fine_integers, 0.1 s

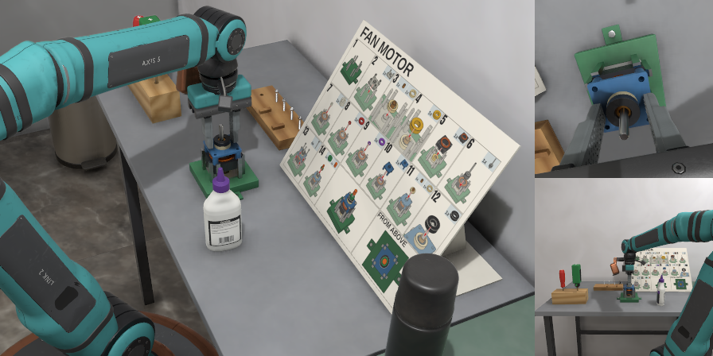R 398 78 102, 0 0 -100, -96 28 0, 41. Camera -248 -828 889, 50 60 -62, 77 -64 0
39842,7772,10229,-18858,25090,34,4094

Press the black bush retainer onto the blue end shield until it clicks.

39830,7765,10352,-18892,25106,71,4094
